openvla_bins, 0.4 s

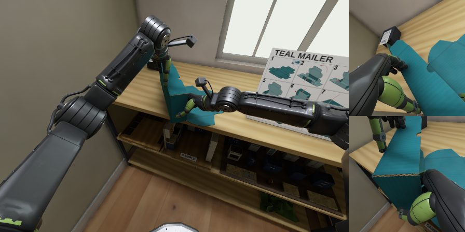R 14 -18 583, -71 56 43, -5 -65 76, 38, tips 15 24 124, 20 78 126, 4 76 125, -12 72 122, -27 75 109. L -34 -165 586, 1 69 72, 1 72 -69, 85, tips 13 2 126, 21 -97 126, 5 -99 124, -13 -100 122, -27 -98 105. Base. Camera 1311, 0 -72 -70

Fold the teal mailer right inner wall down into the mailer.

129 133 123 128 121 123 33 128 134 127 128 124 127 128 125 127 128 127 128 128 126 128 128 128 128 128 128 128 227 128 128 128 128 128 128 128 128 128 128 128 128 128 128 128 128 128 128
